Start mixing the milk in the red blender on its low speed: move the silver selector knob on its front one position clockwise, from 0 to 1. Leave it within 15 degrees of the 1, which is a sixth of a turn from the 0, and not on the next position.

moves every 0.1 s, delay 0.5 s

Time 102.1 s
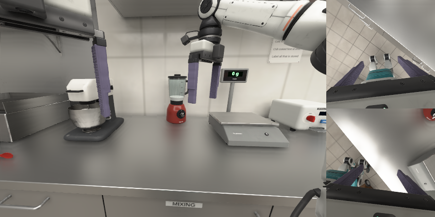C515 R537519352500600500575500566128e579487301 L461517293500600500575500566128e445486228

hold
R500503504502500500500
R501506511504499501500
R502513523508498502500
R503520536513497502500
R503524545516497502500
R503525548518497503500
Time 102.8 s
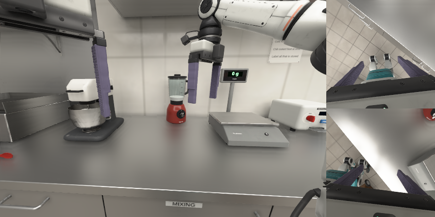C515 R537519353500600501575500566128e579487301 L461517293500600500575500566128e445486228

R503526549519496503500
R503525549519496502500
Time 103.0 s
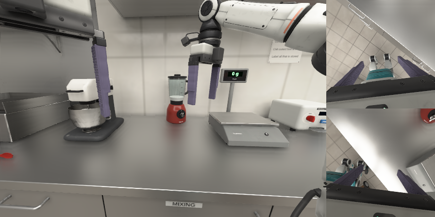C515 R537521356499600505574497567128e580488302 L461517293500600500575500566128e445486228

R503524549519497502500
R503524549519497502500
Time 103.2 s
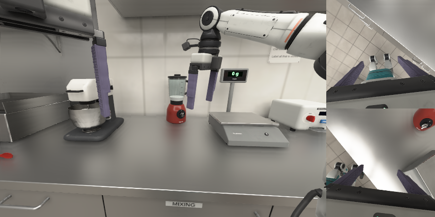C515 R538526365498599516573491568128e583490303 L461517293500600500575500566128e445486228

R503524549519497502500e515522507
R502523549519497501500
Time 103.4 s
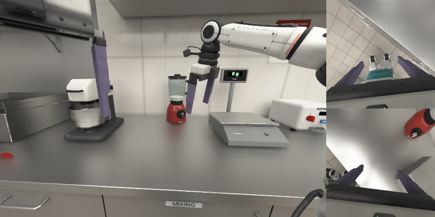C515 R539532376495596529571483568128e588494304 L461517293500600500575500566128e445486228

R502522549520497501500
R502522550520497501500
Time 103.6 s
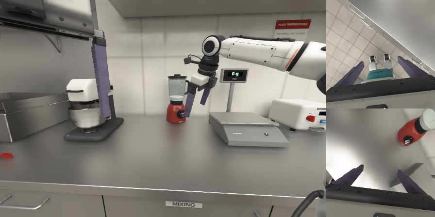C515 R539538387493591542570475567128e592499306 L461517293500600500575500566128e445486228

R502521550519497501500
R501521549519498501500
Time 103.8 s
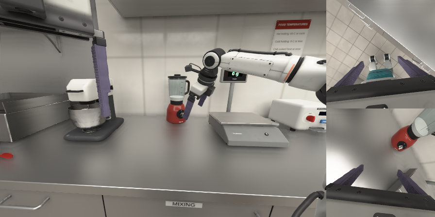C515 R540543397491584554569466565128e596504308 L461517293500600500575500566128e445486228

R501520549520498501500
R500518549520498500500
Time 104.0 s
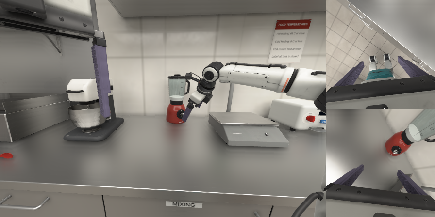C515 R540548408489575565567458561128e598508310 L461517293500600500575500566128e445486228

R499516546518499500500
R499513542517499500500
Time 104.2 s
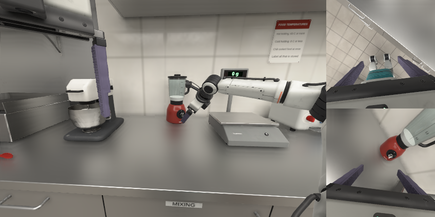C515 R541553419487565575566450555128e600514312 L461517293500600500575500566128e445486228

R499509533513499501500
R499506521509499501500
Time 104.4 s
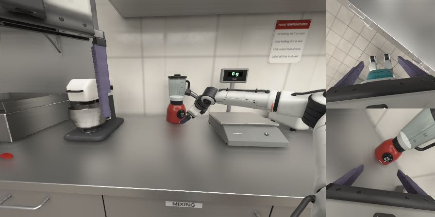C515 R541558430485554583566442549128e599519316 L461517293500600500575500566128e445486228

R499502511
R500500506503500500500
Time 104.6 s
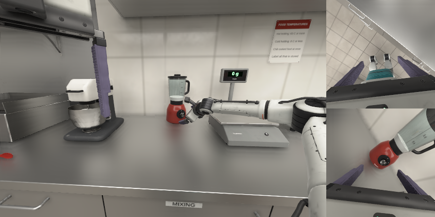C515 R540562441484541590565436541128e597524320 L461517293500600500575500566128e445486228

R500499503
hold
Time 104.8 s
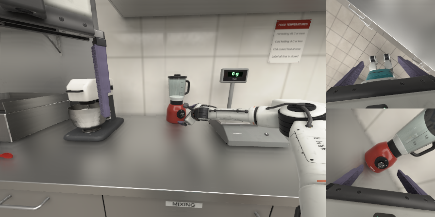C515 R540565449483531594564431534128e594528325 L461517293500600500575500566128e445486228

hold
hold
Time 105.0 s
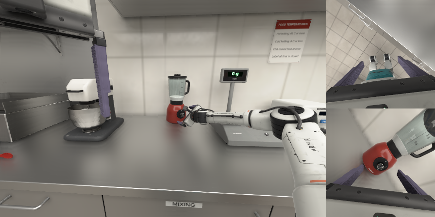C515 R540566453482526595564430531128e592531327 L461517293500600500575500566128e445486228

hold
R498503509500500500460
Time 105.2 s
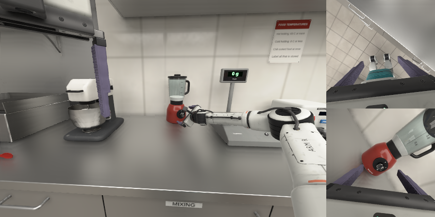C515 R540565454482524595564429530128e591532328 L461517293500600500575500566128e445486228

R495505517500500500460
R493505518500500500460
R495504516500500500460
R497502511500500500460
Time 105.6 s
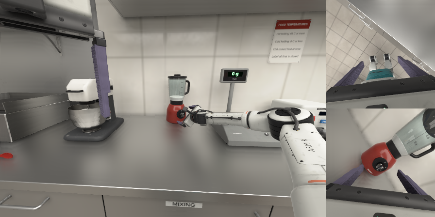C515 R540565454482524595564429530128e591532328 L461517293500600500575500566128e445486228

R498501505500500500460
R500501502500500500460
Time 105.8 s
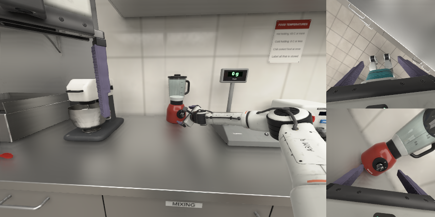C515 R540566456483524596564429529128e589532329 L461517293500600500575500566128e445486229

R501500501500500500460
R501500500500500500490
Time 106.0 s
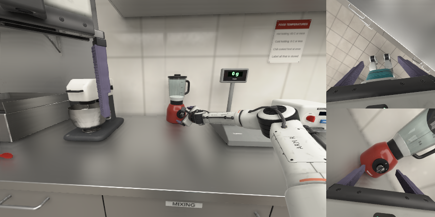C515 R538567460482524595564429530105e584532332 L461517293500600500575500566128e445486228

R500500500500500500490
R500500500499501502490
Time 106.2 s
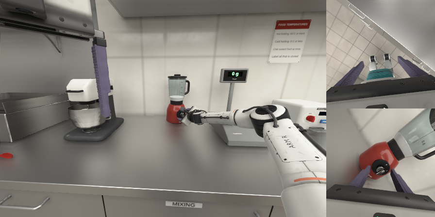C515 R537568463482524595564429530066e581532333 L461517293500600500575500566128e445486228

R500500500498501505500
R500500500496501510500
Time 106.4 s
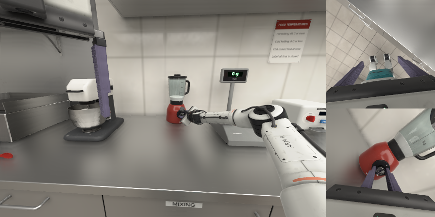C515 R537568463482524595564429530033e580532334 L461517293500600500575500566128e445486228

R500500500495501514500
R500500500494501516500
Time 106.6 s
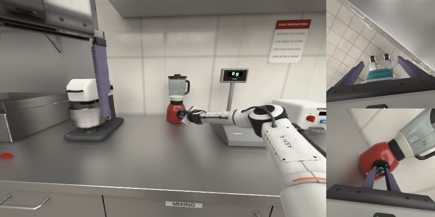C515 R537568463482524595564429530033e581532333 L461517293500600500575500566128e445486228

R500500500494501516500
R500500500494501516500
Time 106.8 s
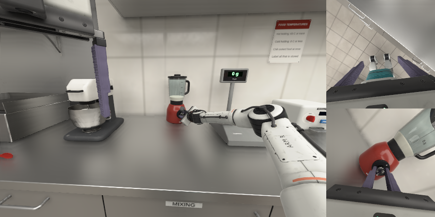C515 R537568463482525595566431530033e580532334 L461517293500600500575500566128e445486228

R500500500494501517500
R500500500494501517500
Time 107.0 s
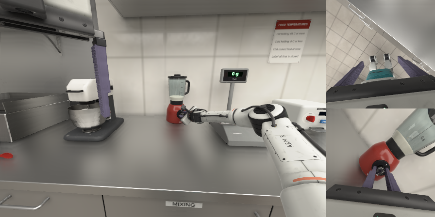C515 R537568463480527594572439532032e580531333 L461517293500600500575500566128e445486228

R500500500493502516500
R500500500493502516500
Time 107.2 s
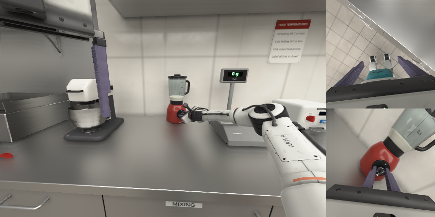C515 R537568463478528593580450534032e580531333 L461517293500600500575500566128e445486228

R500500500494501516500
R500500500494501516500
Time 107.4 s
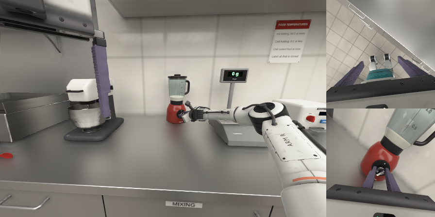C515 R537568463475530592585462536032e580530333 L461517293500600500575500566128e445486228

R500500500494501516500
R500500500494501516500
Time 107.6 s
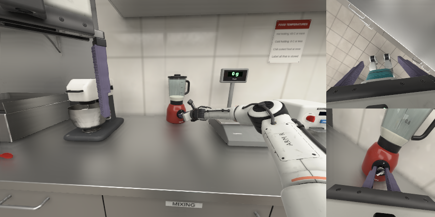C515 R537568463471531591590476537032e580529333 L461517293500600500575500566128e445486228

R500500500494501515500
R500500500496501511500
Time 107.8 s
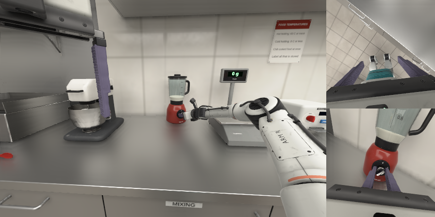C515 R537568463468532589592489537032e577526333 L461517293500600500575500566128e445486228

R500500500497501507500
hold
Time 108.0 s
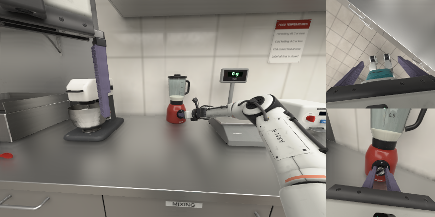C515 R537568463465532588593503536032e575524333 L461517293500600500575500566128e445486228

hold
hold
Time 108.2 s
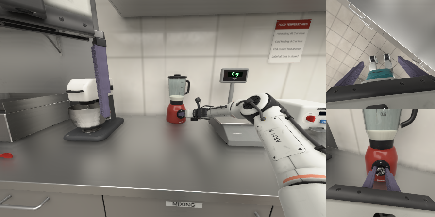C515 R537568463462531587592516535032e574524334 L461517293500600500575500566128e445486228

hold
hold
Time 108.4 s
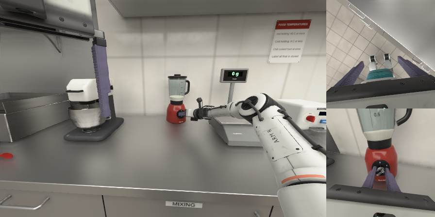C515 R537568463460531586591524534032e573524334 L461517293500600500575500566128e445486228

hold
R500499500500500500540
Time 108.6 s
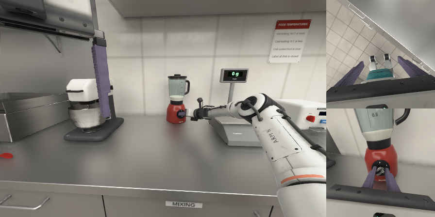C515 R537568463459531586590526534032e573524334 L461517293500600500575500566128e445486228

R501499499500500500540
R501499499500500500540
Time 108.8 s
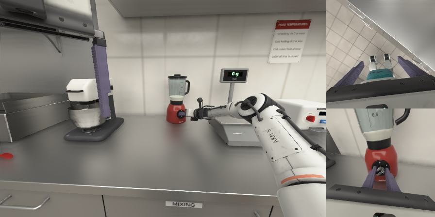C515 R537568463459531586591526534032e573524334 L461517293500600500575500566128e445486228

R501499498500500500540
R501499498500500500540
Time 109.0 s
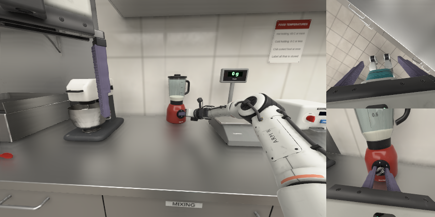C515 R537568463459531586591526534032e573524334 L461517293500600500575500566128e445486228

R502498496500500500540
R505497492500500500540
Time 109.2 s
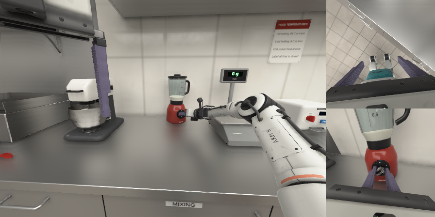C515 R537568463459531586591526534032e573524334 L461517293500600500575500566128e445486228

R508494486500500500540
R513490476500501500540
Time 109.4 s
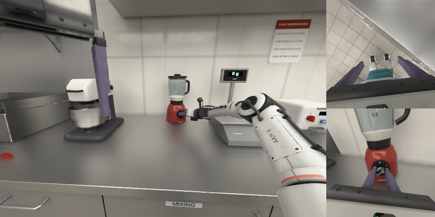C515 R537568463459531586591526534032e573524334 L461517293500600500575500566128e445486228

R513490472500500500540
R513492472500499500540
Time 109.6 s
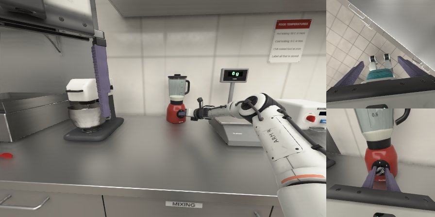C515 R537568463459531586591526534032e573524334 L461517293500600500575500566128e445486228

R512492474500500500531
R509494481
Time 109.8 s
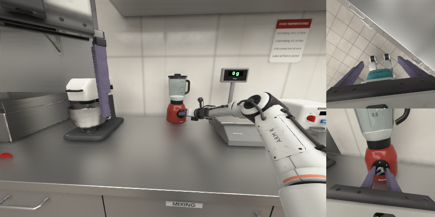C515 R538568461460531586591526533047e574523333 L461517293500600500575500566128e445486228

R505497490
R503499496
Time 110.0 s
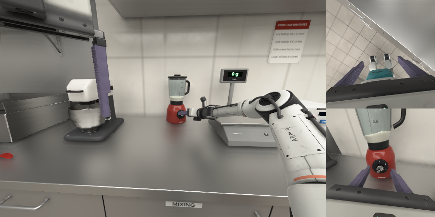C515 R541565456460531586591526533087e582521329 L461517293500600500575500566128e445486228

R501500499
hold
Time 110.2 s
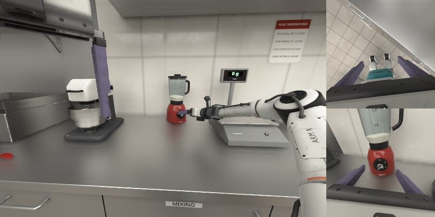C515 R543563449460530586591526533126e590520324 L461517293500600500575500566128e445486228

hold
hold
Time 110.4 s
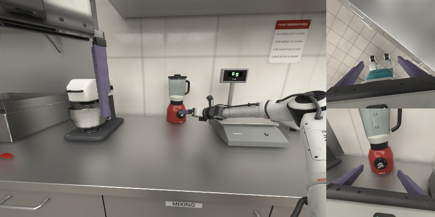C515 R545562446460530586591526533128e595520320 L461517293500600500575500566128e445486229

hold
hold
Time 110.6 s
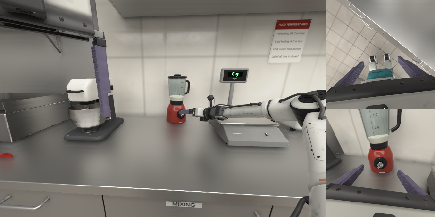C515 R545562445460530586591526533128e596519319 L461517293500600500575500566128e445486228

hold
hold
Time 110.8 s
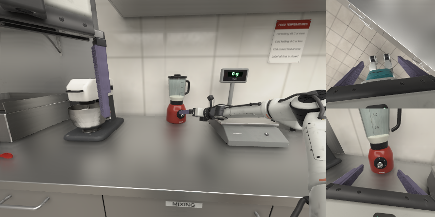C515 R545562445460531586591526533128e596519319 L461517293500600500575500566128e445486228

hold
hold
